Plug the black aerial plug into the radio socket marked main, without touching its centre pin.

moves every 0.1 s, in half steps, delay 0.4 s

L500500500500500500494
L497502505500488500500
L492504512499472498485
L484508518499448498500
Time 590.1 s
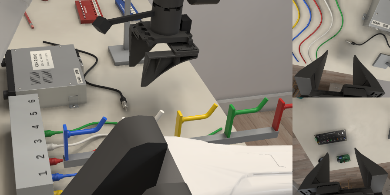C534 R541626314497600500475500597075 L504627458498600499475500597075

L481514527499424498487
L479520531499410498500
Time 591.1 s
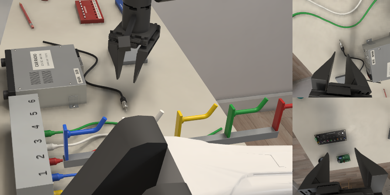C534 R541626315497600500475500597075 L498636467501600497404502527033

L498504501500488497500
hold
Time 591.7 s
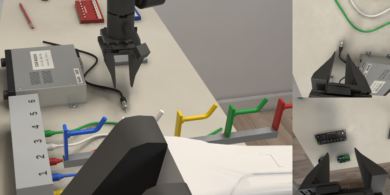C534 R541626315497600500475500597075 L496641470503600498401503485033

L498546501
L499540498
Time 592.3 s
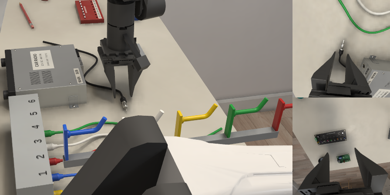C534 R541626315497600500475500597075 L496649470503600498401502485033

L499504498
L499504498500500503466
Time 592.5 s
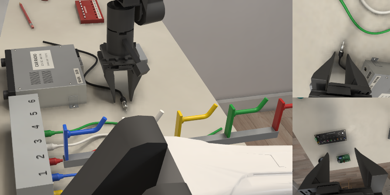C534 R541626315497600500475500597075 L496651470503600498401502484033

hold
hold
hold
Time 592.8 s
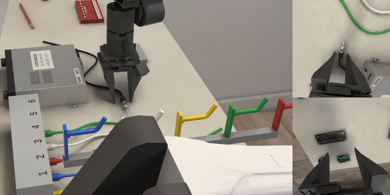C534 R541626315497600500475500597075 L496652470503600498401502485033

hold
hold
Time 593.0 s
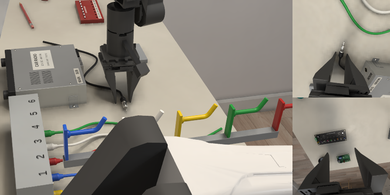C534 R541626315497600500475500597075 L496652470502600498401502485018

L498498501500514503500
L501492502501532502500
L501484504501552502500
L497480505501568502500
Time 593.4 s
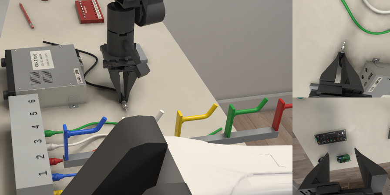C534 R541626315497600500475500597075 L497652470503600498401502485011

L493480511501578502500
L490482513501582502500
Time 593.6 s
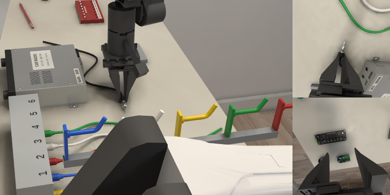C534 R541626315497600500475500597075 L496651470502600498400502490011

L487488516501584504500
L484496518501586504500
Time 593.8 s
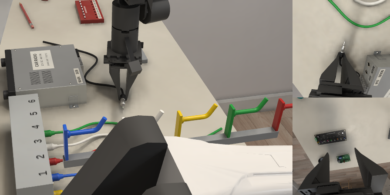C534 R541626315497600500475500597075 L496650470501600498400501510011

L480504517501586504500
L478510514501582502500
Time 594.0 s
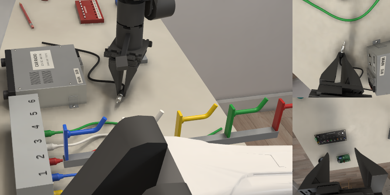C534 R541626315497600500475500597075 L496648472501600498407501536011

L482508510501572502500
L484506506501562502500
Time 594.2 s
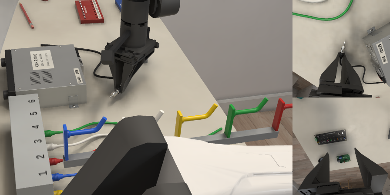C534 R541626315497600500475500597075 L494647473499600499421500561011

L490500503502546499500
L493500501502530499500
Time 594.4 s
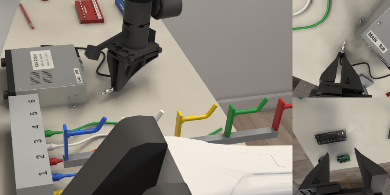C534 R541626315497600500475500597075 L492647475498600500441499581011

L497498500502516499500
L500498500
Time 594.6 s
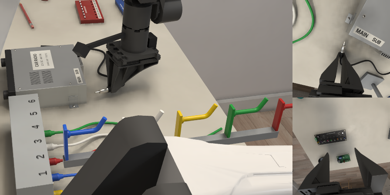C534 R541626315497600500475500597075 L490648476497600500462499592011

hold
hold
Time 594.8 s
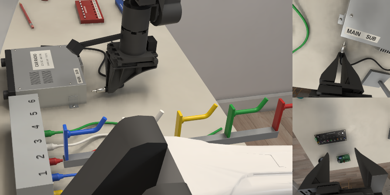C534 R541626315497600500475500597075 L489648476497600501476499597011

L493498501
L486500502501500502500
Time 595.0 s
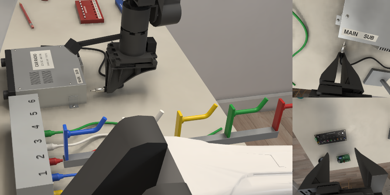C534 R541626315497600500475500597075 L489648476497600501480498598011

L482500500
L483498501
L484498500
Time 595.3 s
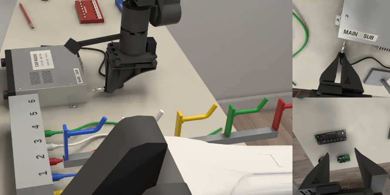C534 R541626315497600500475500597075 L489648476497600501480498598011

L489498499
hold
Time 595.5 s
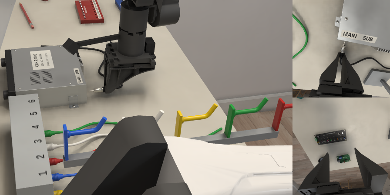C534 R541626315497600500475500597075 L488649476497600501480498598011

L496498501
hold
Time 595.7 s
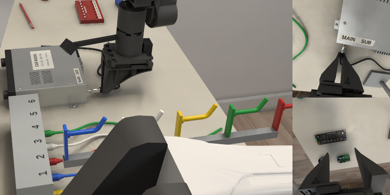C534 R541626315497600500475500597075 L486649476496600501480498598011

hold
L493498501500500500500
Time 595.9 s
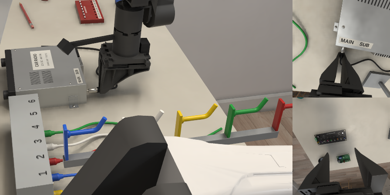C534 R541626315497600500475500597075 L485649475496600501480498598011

L483496496500500503500
L465496490499500511500
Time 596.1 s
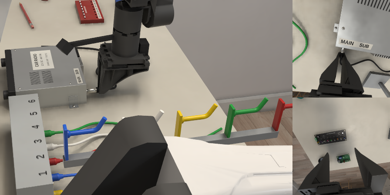C534 R541626315497600500475500597075 L485649475496600501480498598011

L442494481500500521500
L412490472502500537500
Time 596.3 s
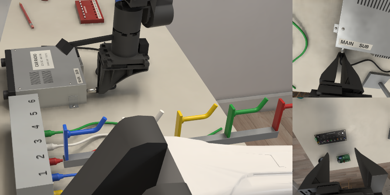C534 R541626315497600500475500597075 L484649475496600501480498598011

L381484464502500553500
L356476456501502564500
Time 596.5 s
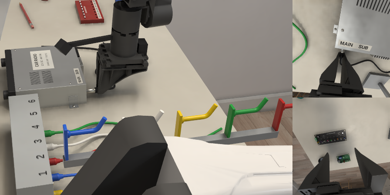C534 R541626315497600500475500597075 L484649475496600501480498598011

L330468447499502577500
L302460441496502589500
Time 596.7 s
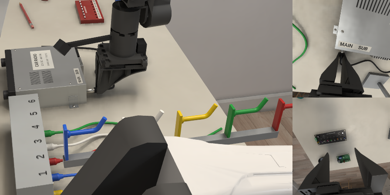C534 R541626315497600500475500597075 L483649475496600502480497598011

L277450434491502601500
L260444432488502610500
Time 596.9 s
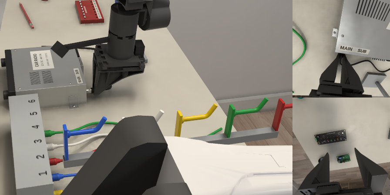C534 R541626315497600500475500597075 L481649474493599508480491597011

L262434434486502614500
L261432436481502615500
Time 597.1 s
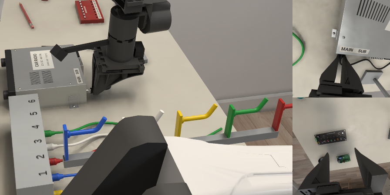C534 R541626315497600500475500597075 L480648474492599515480483597011

L259430436480500616500
hold
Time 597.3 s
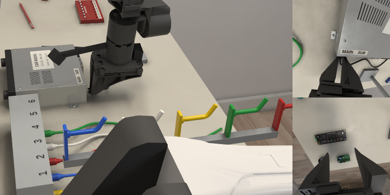C534 R541626315497600500475500597075 L478649474489597522480476595011

L263434438473498614500
L286446444474498603500
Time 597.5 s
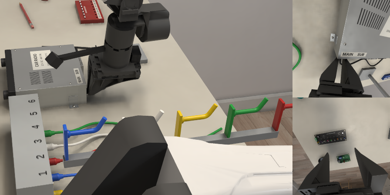C534 R541626315497600500475500597075 L477649473488595527481471594011

L313458451476498590500
L340470459481498576500
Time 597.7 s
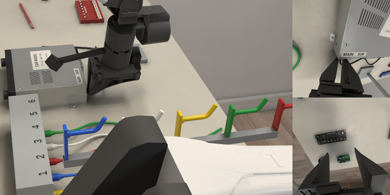C534 R541626315497600500475500597075 L477648473488594531481467592011

L366480468485498563500
L394488474489498549500
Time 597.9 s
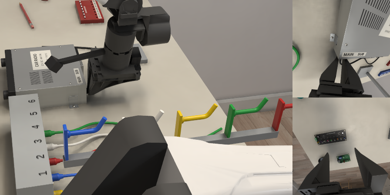C534 R541626315497600500475500597075 L477648473488594533481466592011

L424494481491500536500
L454498489495500522500
L485500497499500508500
L516500507503500495500
L540498513507500484500
L543498514507500481500
L543498514
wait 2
L526496507504500489500
L513496503502500496520
L510496502502500499500
L510496502
L510498502502500496500
L506496500500500497508
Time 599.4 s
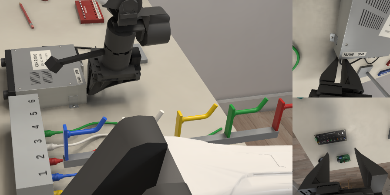C534 R541626315497600500475500597075 L479648474491594534480465592011

L508482494493500495500
L514466488485500494514
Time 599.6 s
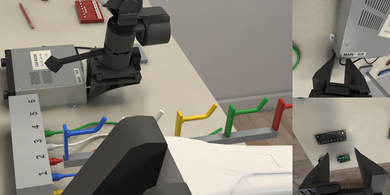C534 R541626315497600500475500597075 L479648474491594534480465592031

L524452488475502492500
L529446488471502493506
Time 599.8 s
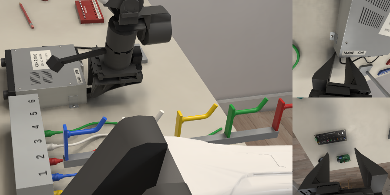C534 R541626315497600500475500597075 L480648474492594534480465591031

L534442490468502493500
L535444492470500492500
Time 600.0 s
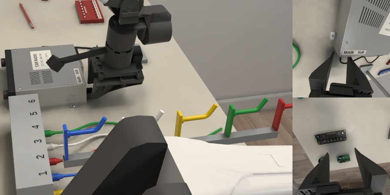C534 R541626315497600500475500597075 L480647474492594533480466592039

L528454492474500493500
L519466495481500495500
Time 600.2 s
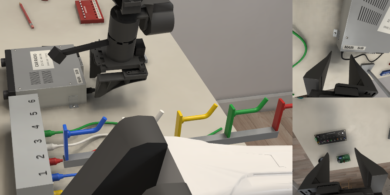C534 R541626315497600500475500597075 L482643472494597525480474594053

L509482498
hold
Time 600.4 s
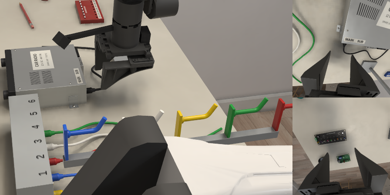C534 R541626315497600500475500597075 L486637471497599515480485597059

hold
hold
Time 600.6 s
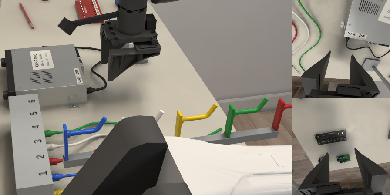C534 R541626315497600500475500597075 L489632471500600506479494598059

hold
hold
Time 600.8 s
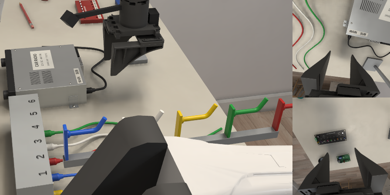C534 R541626315497600500475500597075 L490630470501600502479499598059

hold
hold
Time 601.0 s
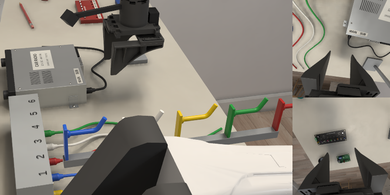C534 R541626315497600500475500597075 L490630470501600502479499598059

hold
hold
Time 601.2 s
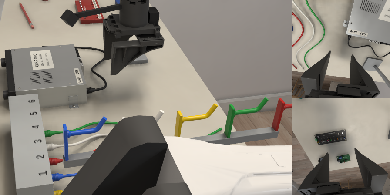C534 R541626315497600500475500597075 L490630470501600502479499598059

hold
hold
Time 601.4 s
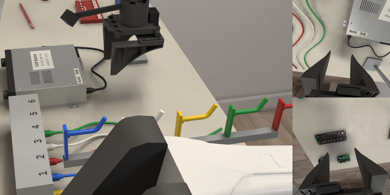C534 R541626315497600500475500597075 L490630470501600502479499598059

hold
hold
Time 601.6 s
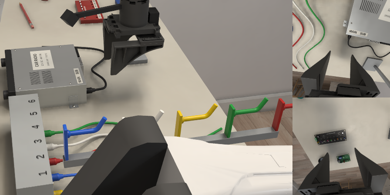C534 R541626315497600500475500597075 L490630470501600502479499598059

done
